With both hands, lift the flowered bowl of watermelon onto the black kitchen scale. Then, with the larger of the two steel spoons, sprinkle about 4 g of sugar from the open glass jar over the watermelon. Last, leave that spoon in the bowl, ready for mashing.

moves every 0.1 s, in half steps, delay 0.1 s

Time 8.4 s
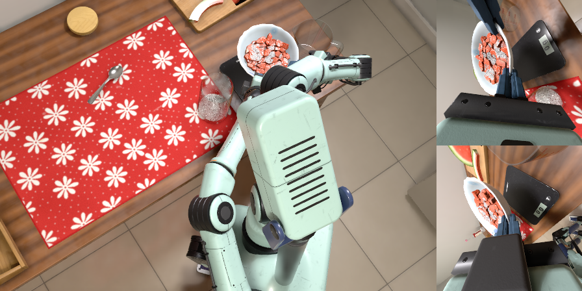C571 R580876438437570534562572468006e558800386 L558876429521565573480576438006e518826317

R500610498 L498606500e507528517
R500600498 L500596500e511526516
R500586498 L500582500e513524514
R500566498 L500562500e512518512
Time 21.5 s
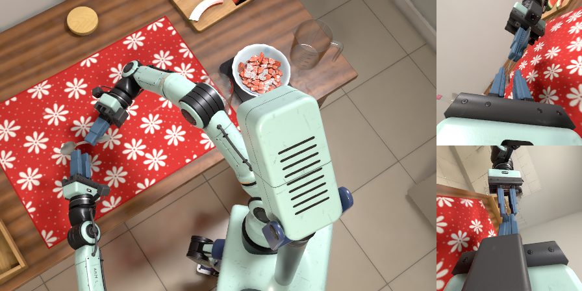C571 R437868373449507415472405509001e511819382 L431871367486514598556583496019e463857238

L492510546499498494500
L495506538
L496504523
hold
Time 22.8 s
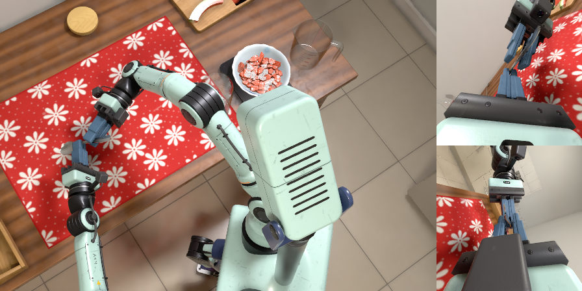C571 R437868373449507415472404509019e511819382 L430872375486515598558581496003e463857247

R508498511502500502500
R521496535505500503500
R536494552512502512500
R545492557527504525500
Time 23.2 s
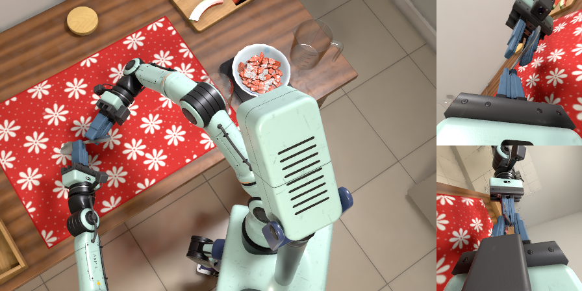C571 R439868376448508415473404508022e512819383 L430872375486515598558581496003e463857247

R547490542545508542500
R541490525561510556500
R534490510573512566500
R531488502580512568500
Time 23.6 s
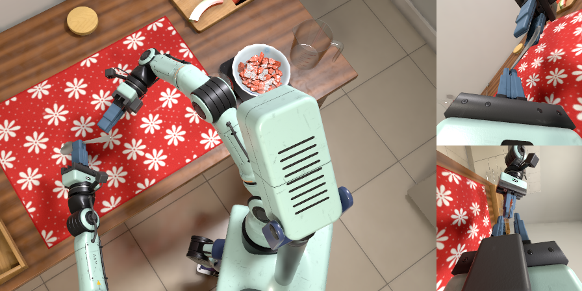C571 R446867383441516421497402482022e518814384 L430872375486515598558581496003e463857247

R528488499582510568500
R526488497586506565500
R523490494587502561500
R521490490590500558500
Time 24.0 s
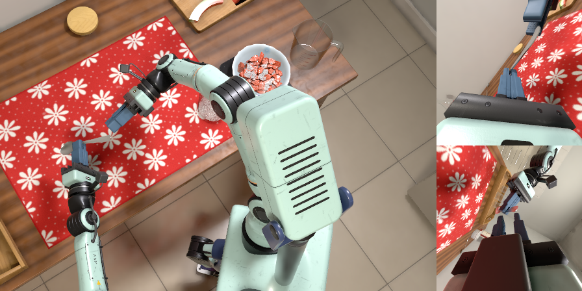C571 R451865383428525435530427439022e529802379 L430872375486515598558581496003e463857247

R518492488594496554500
R516492489597496551500
R514492489598492547500
R512494488598492543500
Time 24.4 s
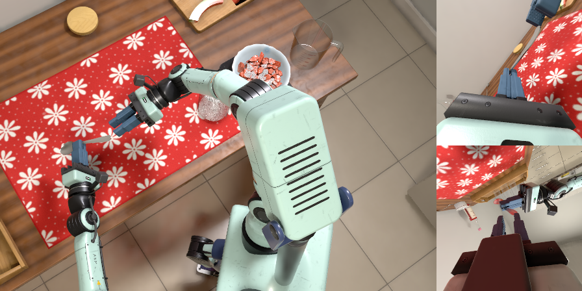C571 R454863381420533450546481413022e539793373 L430872375486515598558581496003e463857247

R510494488599488538500
R508496486600486534500
R506496487603484529500
R506496487602482526500
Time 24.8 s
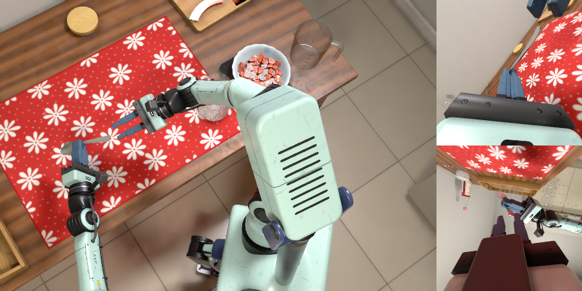C571 R456862379414539466549541423022e549788368 L430872375486515598558581496003e463857247

R503496485602482524500
R504496487601482520500
R502496487591482518500
R502498491576486512500
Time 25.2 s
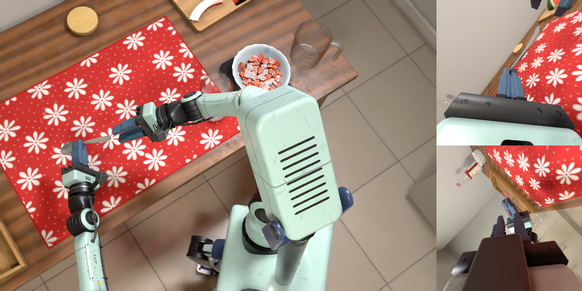C571 R456862377411542482546582466022e556786364 L430872375486515598558581496003e463857247

R501498494550490509500
R501500496527494505500
hold
hold
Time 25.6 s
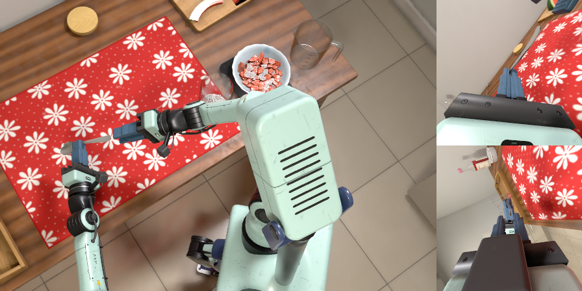C571 R456861376410542489543590493022e560785362 L430872375486515598558581496003e463857247

R500500500502500500500
hold
hold
hold
R486508503496498503500
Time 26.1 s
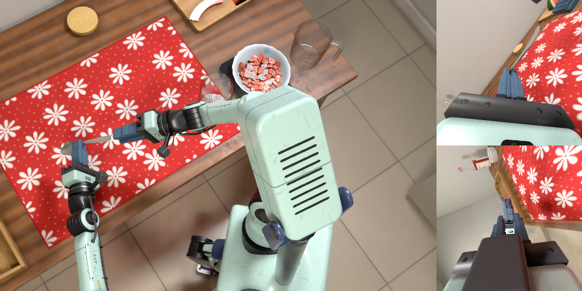C571 R456861375410542489543590494022e560785362 L430872375486515598558581496003e463857247

R472518503495496505500
R457524500
R453524497
R456520494
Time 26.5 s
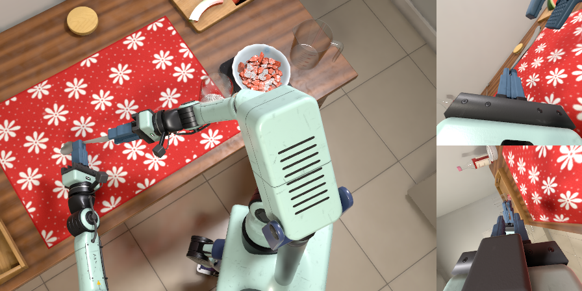C571 R452864376410540486542591493022e554786364 L430872375486515598558581496003e463857247

R464516494
R477512496
hold
hold
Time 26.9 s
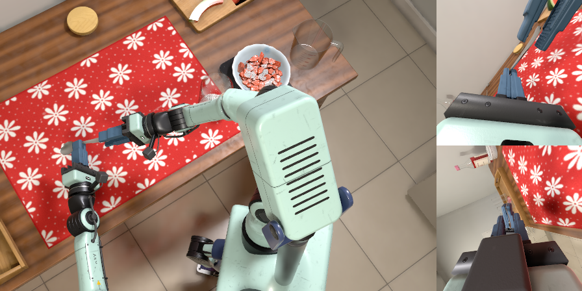C571 R446867375409540486541591493022e548788367 L430872375486515598558581496003e463857247

R500498500500500502478
hold
R500500500500500500500
hold
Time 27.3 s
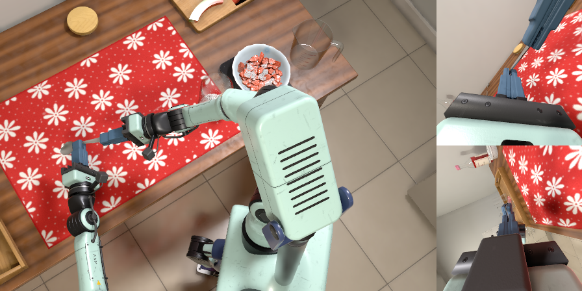C571 R446867375409540486541591493002e547788367 L430872375486515598558581496003e463857247

L500500500500500500529
hold
hold
hold
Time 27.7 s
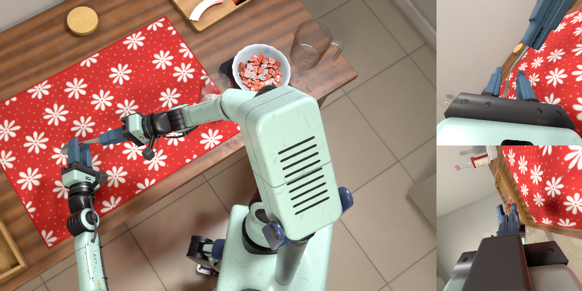C571 R446867375409540486541591493002e547788367 L430872375486515598558581496032e463857247

L501500496
L503498481
L505494462
L510490433498498500500
R502498502 L514486414494496499500
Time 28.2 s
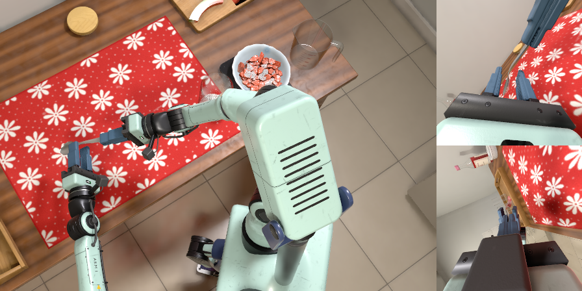C571 R446867375409540486541591493002e547788367 L430872371485515598558581496032e463856244

R510494510500502498500 L518492411481490497500
R518486521501502496500 L518496421470484493500
R531478535501504494500 L517500430460478493500
R553466555502508489500 L514502432453472490500
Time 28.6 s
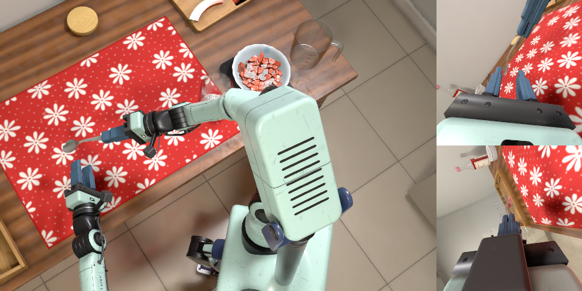C571 R447865377410541487542590493002e549787366 L433870357480527594560579491032e466841233

R577452573501512484500 L510500435454470492500
R597442584501514482500 L508496444462474493500
R612438589502516479500 L504492458473480495500
R621440583502516479500 L501496475
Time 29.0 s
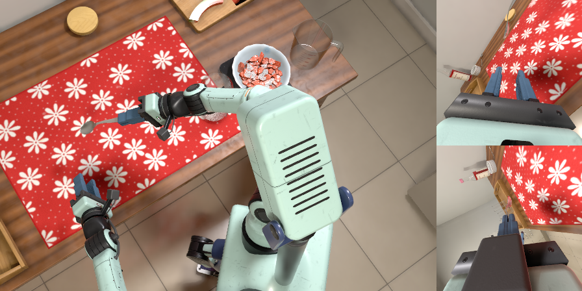C571 R460857389413549493549586491002e561785362 L435871347468549581566573482032e481809239

R630442575502516477500
R637446566502516477500
R643452559502516477500
R648456552502514477500
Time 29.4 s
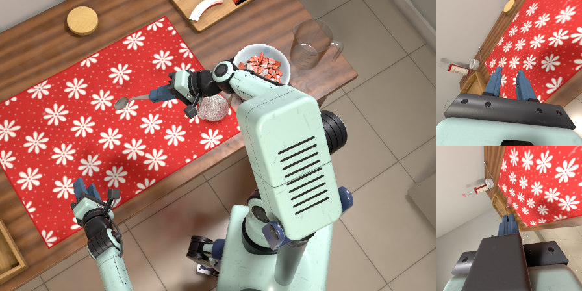C571 R482847401419559502558580487002e574782351 L435870345466553577567571480032e487803241

R651462545502514477500
R654466538502516477500
R655472534501516475500
R658476529501516475500
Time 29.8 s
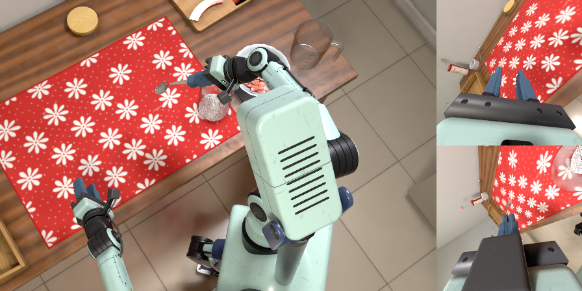C571 R508841409428569510567572482002e579782338 L435870345466553577567571480032e487803241

R658482527501516475500
R653488522500516476500e490498469
R636500517500514478500
R596518513501510484500
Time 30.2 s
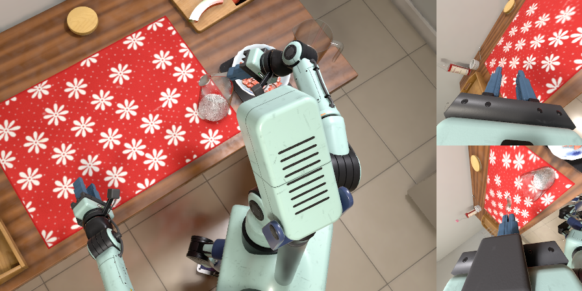C571 R534838414440578517574562476002e580782330 L435870345466553577567571480032e487803241

R554530508
R523528502499502496500
hold
hold
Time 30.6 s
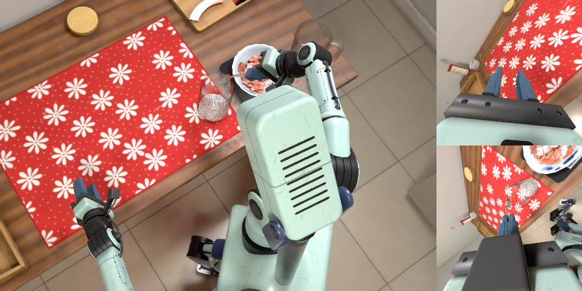C571 R544842415445581519577558473002e579781330 L435870345466553577567571480032e487803241

hold
R494512501499500494500
R490524502496500489500
R486542503494500481500
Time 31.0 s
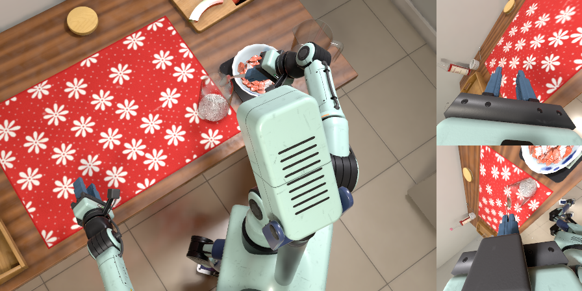C571 R544843415446582519578557473002e578781330 L435870345466553577567571480032e487803241

R482554501491500475500
R474570505488500468500
R469582508486500460500
R466594513486500456500
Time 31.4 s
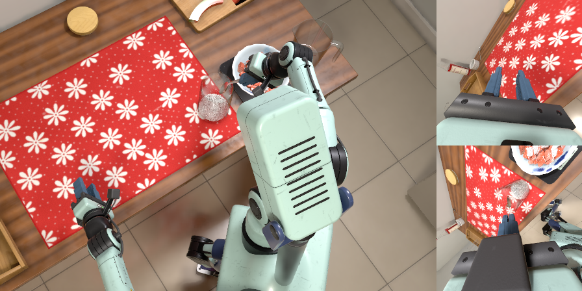C571 R540852415460590514585543470002e573780334 L435870345466553577567571480032e487803241

R464598513485500454500
R462600513483500454500
R462598513486500456500
R467584510487500466500
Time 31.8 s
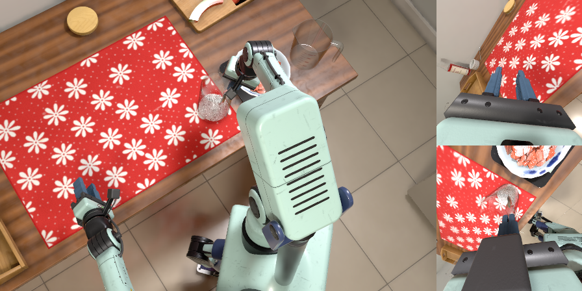C571 R534869417486599505593515467002e563780346 L435870345466553577567571480032e487803242

R477568508494500479500
R485542505500500498500
R487524505505500515500
R487510505509500527500
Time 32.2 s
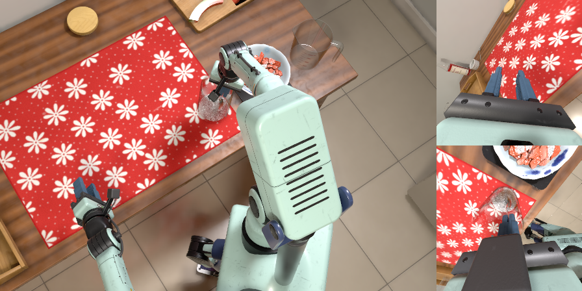C571 R530880419496600501594504467002e556783358 L435870345466553577567571480032e487803241

R485506505512500532500
R485506505512500532500
R485508505512500532500
R487508505509500529500
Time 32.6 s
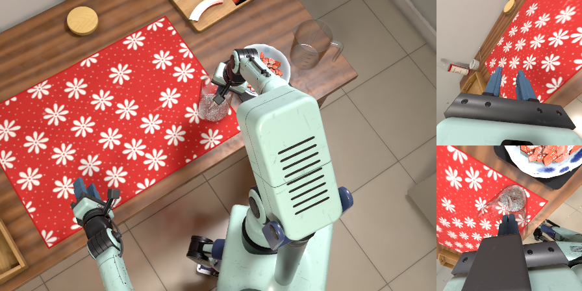C571 R528881420479597507592522468002e558783356 L435870345466553577567571480032e487803241

R489506506509500525500
R494496503508500519500
R502482500507500515500
R513466495507500517500
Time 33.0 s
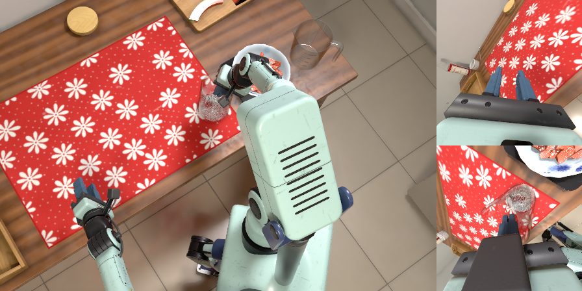C571 R526882420466593512588536469002e561782355 L435870345466553577567571480032e487803241

R525454491506500523500
R534448487510500531500
R540450484511500539500
R538462487513500538500
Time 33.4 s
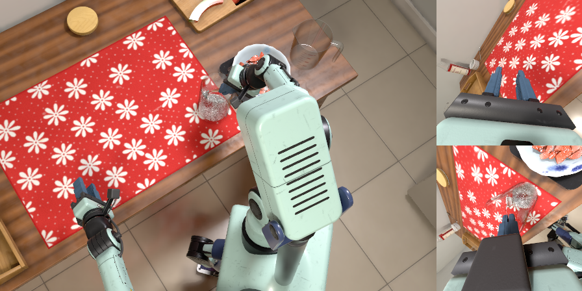C571 R530875419453587517582550471002e566781349 L435870345466553577567571480032e487803241

R534476487513500536500e543502478
R529488491513500534500
R527494491512500532500
R525496491512500530500
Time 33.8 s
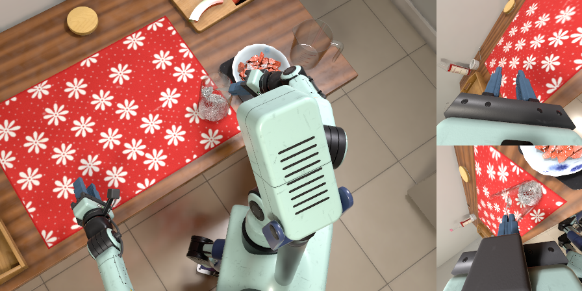C571 R536870417436573523569568475002e574781344 L435870345466553577567571480032e487803241

R525496493511500528500
R525494491508500521500
R525488491
R524480489
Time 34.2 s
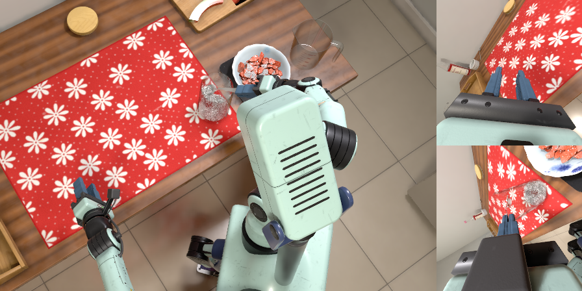C571 R540869415425561527558579480002e580782345 L435870345466553577567571480032e487803241

R525476491
R519480494
R513488495500500502500
R511498496503500514500
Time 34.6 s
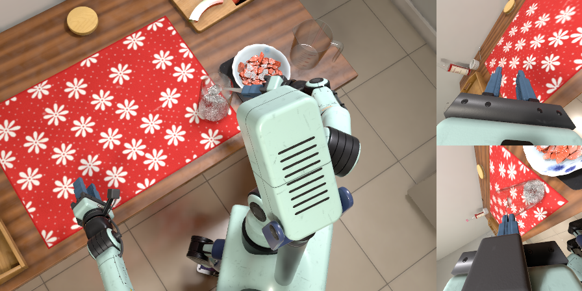C571 R544866414425560527557580480002e581782342 L435870345466553577567571480032e487803241

R515504495509500525500
R517506495513500534500
R519504494513500538500
R517500495513500538500
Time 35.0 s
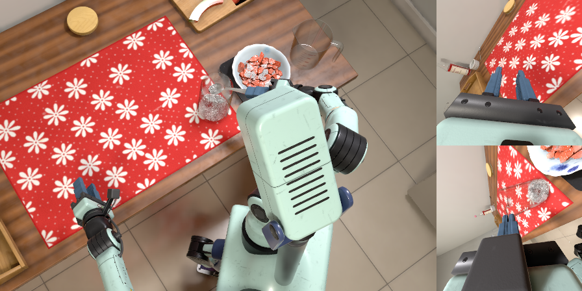C571 R547866413417548529545588484002e585784344 L435870345466553577567571480032e487803241

R513498495513500538500e580540526
R511498496513500538500e589550520
R509500496513500538500e597560516
R506498497513500538500e598570512 L500500500
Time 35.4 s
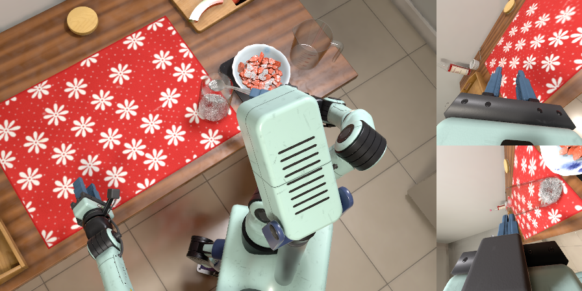C571 R549866412409525532524597492002e598790348 L435870345466553577567571480032e486803241

R504498499513500536500
R502498500509500525500
R500500500505500513500
hold
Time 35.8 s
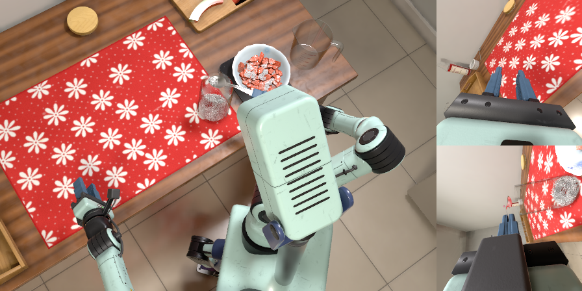C571 R550866412406505533505600498002e614801350 L435870345466553577567571480032e486803241

hold
hold
hold
hold
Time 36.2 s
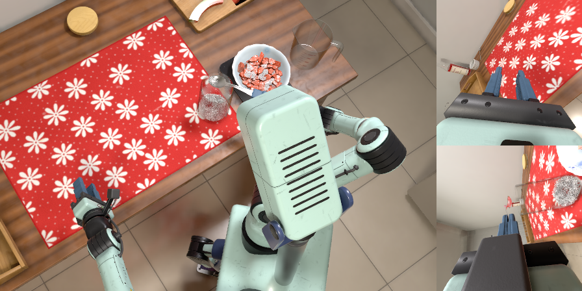C571 R549866412406504533504600499002e615802350 L435870345466553577567571480032e487803241

R513496504500504502500
R530494511500510502500
R552492519500518502500
R568496524500524502500
R581504530500528502500e516510475
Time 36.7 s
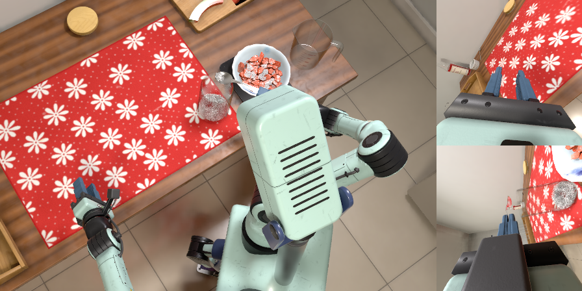C571 R555865414408504539503600498002e615802348 L435870345466553577567571480032e487803241

R586518535497530505500e525520479
R584544535491532508500e537538491
R575568533486530511500
R566588528480528512500
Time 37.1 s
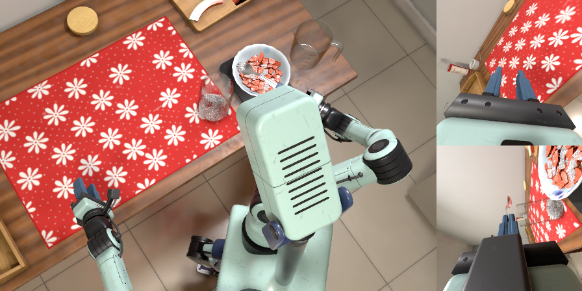C571 R569869420416502555500600496002e619805344 L435870345466553577567571480032e487803241

R558596526476526515500
R544584520470522516500
R531562514465518521500
R518534509461512522500
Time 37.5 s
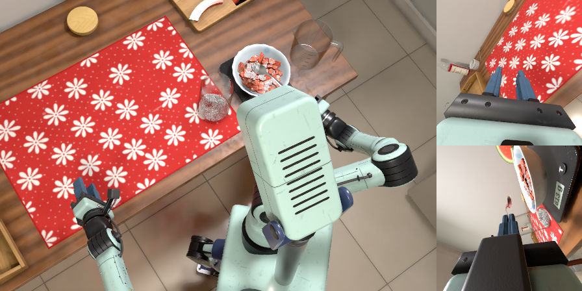C571 R578884424425503566489598482002e628817346 L435870345466553577567571480032e487803241

R507514503460508524500
R502502502460506526500e479472516
R500498500462508525500
R500496502462508525500
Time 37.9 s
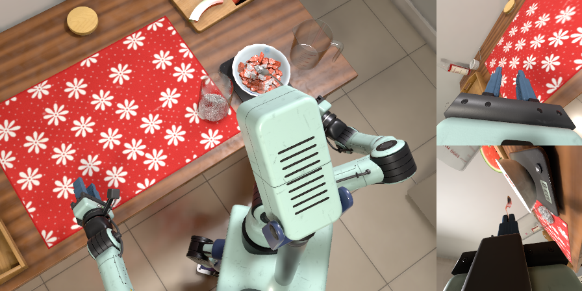C571 R580887424427509568474588461002e627817348 L435870345466553577567571480032e487803241

R501496504462508525500
R501494506462508527500
R501494506463508529500
R503492507463508529500
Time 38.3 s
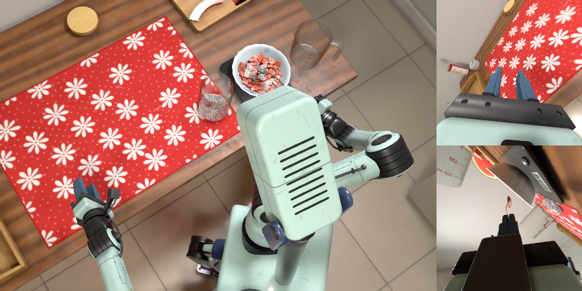C571 R580886425429513569460573445002e624812350 L435870345466553577567571480032e487803241

R503492507462508527500
R506492509462510527500
R504494509464510527500e476476515
R504494509464510527500
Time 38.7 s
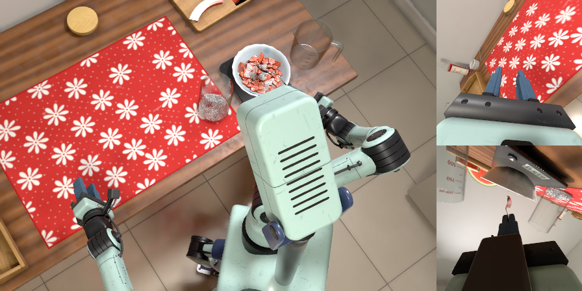C571 R581885426430517569446551433002e620808352 L435870345466553577567571480032e487803241

R504494509462510527500
R506492511462510527500
R506492511463510529500
R506492511466510527500
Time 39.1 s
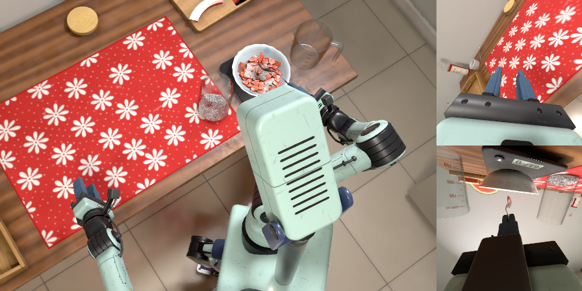C571 R582884428431521569436526428002e616805354 L435870345466553577567571480032e487803241

R506494509470508524500
R503496507479506516500
hold
hold
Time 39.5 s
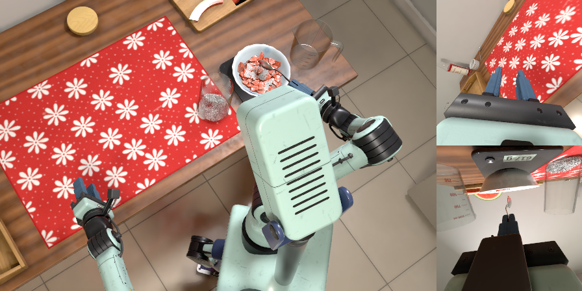C571 R582883430431524569430506428002e613803356 L435870345466553577567571480032e487803241

R500500500502500500500
R500502498509498492500
R500504498518496486500
R499508496530492476500e516514497
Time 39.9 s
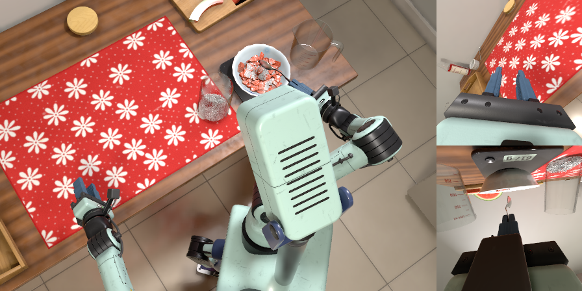C571 R582883430431523569431508428002e613803356 L435870345466553577567571480032e487803241

R497512496543490468500
R497516496553486457500
R497518496558486452500
R500518498562484450500
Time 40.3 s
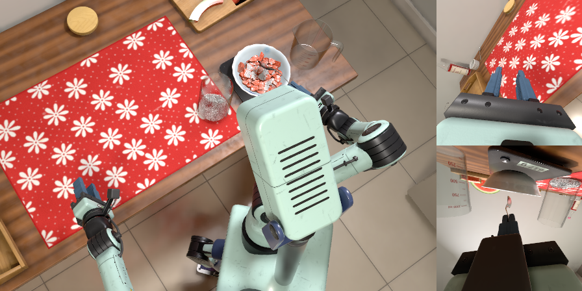C571 R582885429431519570440539430002e617806354 L435870345466553577567571480032e487803241

R500518498562484452500e539544491
R500518500564484451500e537546493
R502520502562484452500
R503518504564486449500
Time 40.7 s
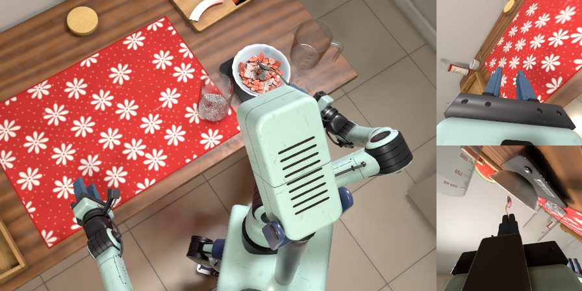C571 R582888429430513570462576447002e624813352 L435870345466553577567571480032e487803241

R503516504562486450500
R503514504560486452500
R503514504555486457500
R503510504544488465500e516528499
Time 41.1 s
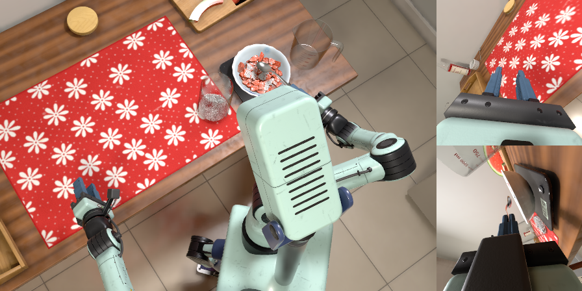C571 R582891429427509568491597477002e629821351 L435870345466553577567571480032e487803241

R502508502532492476500e509516502
R502502502518496486500e504508501
R500502500
hold
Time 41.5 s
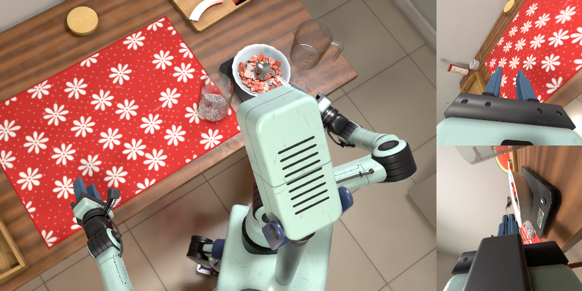C571 R583892430425507566505600494002e631825351 L435870345466553577567571480032e487803241

hold
hold
R500500500500500500500
hold
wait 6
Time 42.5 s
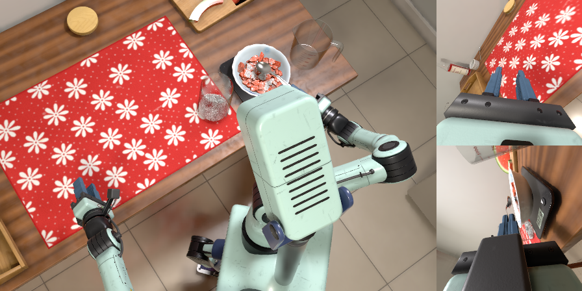C571 R583892430425508566505600495002e632825350 L435870345466553577567571480032e486803241

hold
hold
hold
hold
